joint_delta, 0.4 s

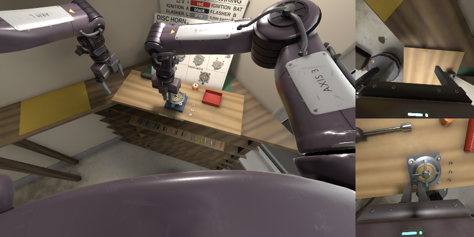R joints 100 3 -113 71 -71 16 4, 534 5 79, 0 0 -100, -43 -90 0, 15. L joints 108 22 -130 61 -68 30 15, 625 248 113, 0 0 -100, 92 -39 0, 110. Torso joints 756. Base. Camera 125 -4 590, 50 -5 -86, -9 -100 0

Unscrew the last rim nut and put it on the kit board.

R493503511497491492988500 B500500500
